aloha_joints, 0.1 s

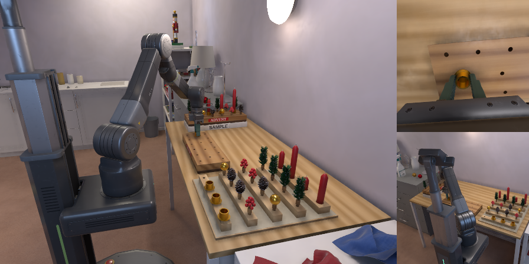R joints -56 52 72 0 56 55, 440 441 68, 0 0 -100, 1 -100 0, 29. Torso joints 410. Base. Camera 163 -826 550, 20 92 -35, 97 -22 -1
[-0.972, 0.903, 1.263, -0.002, 0.976, 0.964, 0.26, 0.410, 0.000, 0.000, 0.000]

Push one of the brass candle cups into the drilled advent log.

[-0.972, 0.912, 1.266, -0.002, 0.964, 0.964, 0.24, 0.410, 0.000, 0.000, 0.000]
